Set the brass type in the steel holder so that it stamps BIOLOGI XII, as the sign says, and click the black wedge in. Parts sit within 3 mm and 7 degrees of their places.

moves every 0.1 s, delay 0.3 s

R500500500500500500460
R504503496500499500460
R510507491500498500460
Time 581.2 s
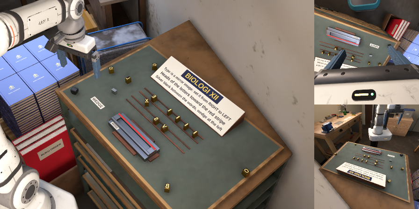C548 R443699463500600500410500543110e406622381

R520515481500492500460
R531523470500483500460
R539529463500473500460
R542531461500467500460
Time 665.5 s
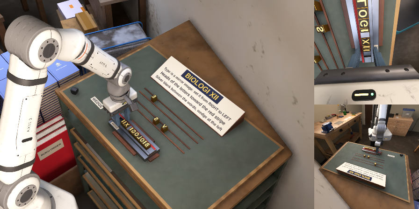C548 R470761465500600500424500435032e433633416

R456498538500487500500
R454501540500486500500
R454501540501486501500
R454502540501486501500
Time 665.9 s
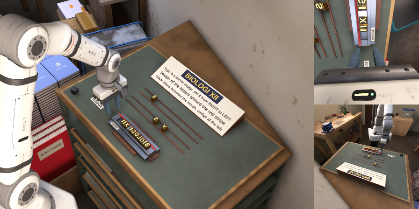C548 R460753474500600500429500429032e427631416

R455502540500486501500
R454502540500486500500
R457504537500488500500
R463509532501491500500
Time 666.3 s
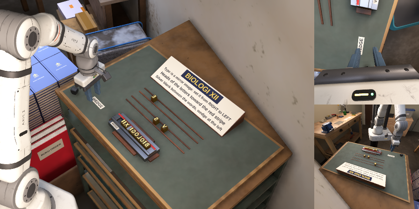C548 R441754489500600500445500417032e420633424

R475511522501495501500
R488511511
R497508502
hold
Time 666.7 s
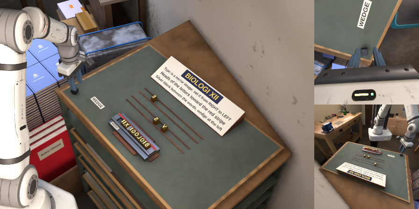C548 R424756504501600500459500409032e414638434

R500501500500500500500
hold
hold
R501504500
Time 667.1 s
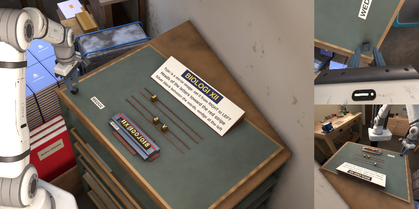C548 R421759507500600500461500408032e413640437

R501509500500499500500
R501514500
R500515500
R500513499
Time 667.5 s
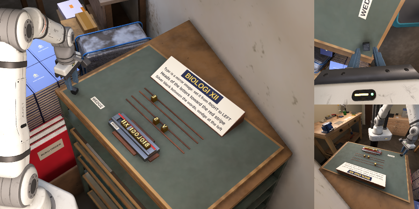C548 R421760507500600500461500408032e413641438

R500508499
R500503500
hold
hold
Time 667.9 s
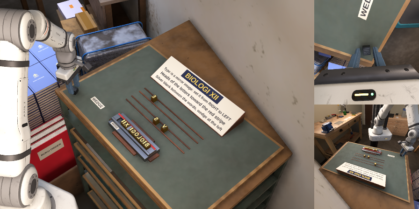C548 R421766507500600500462500408032e413643441

hold
R500500500500500500468
hold
hold
hold
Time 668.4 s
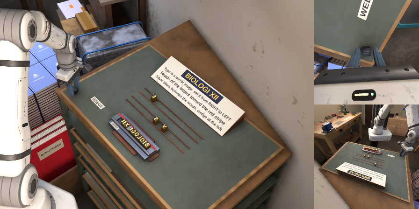C548 R421766507500600500462500408032e413643441

hold
hold
R500497500
R500492500
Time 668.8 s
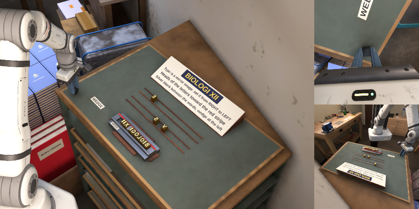C548 R421766507500600500462500408019e413643441

R504481496500501500500
R511468489500503500500
R524467479500507500500
R537479469500511500500
R545492461500514500500
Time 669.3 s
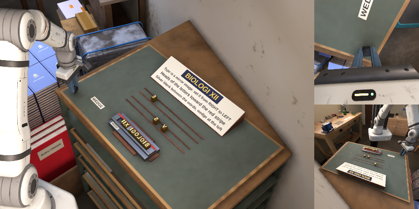C548 R421763507500600500461500408019e413642439

R548496459500515500500
R548496458499515500500
R548496458499515499500
R548497458499515499500
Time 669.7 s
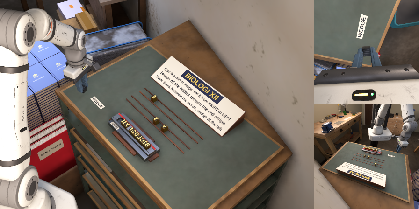C548 R435754496500600500449500414019e418635427

R547497459500514499500
R542499464500512500500
R533504471499507500500
R521508482499503499500
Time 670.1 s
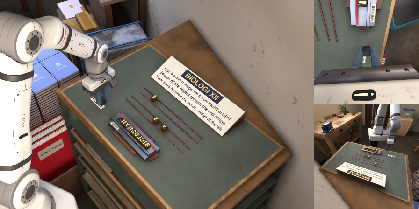C548 R454753479500600500432500427019e424631417

R509509492
R502506498
hold
hold
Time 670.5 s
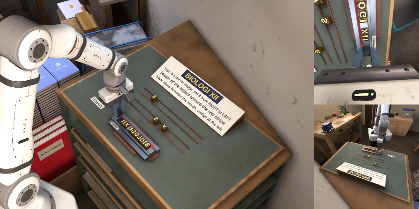C548 R468754467500600500424500435019e430630413

hold
R500503501
R500507501500499500500
R500509500
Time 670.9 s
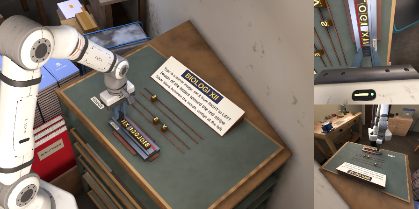C548 R468755466500600500424500435019e430631413

R500508500
R499508500
R499508500
R500507500
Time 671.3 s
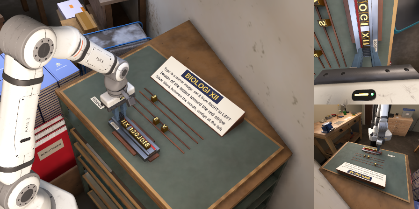C548 R469758467500600500424500435019e431632415

R500506500
R500504500
R500503500
hold
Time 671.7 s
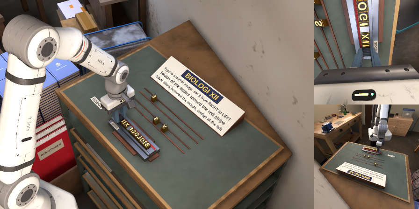C548 R468761467500600500424500435019e433633417

hold
R500504500
R500506500
R500509500
R500512500
R500514500
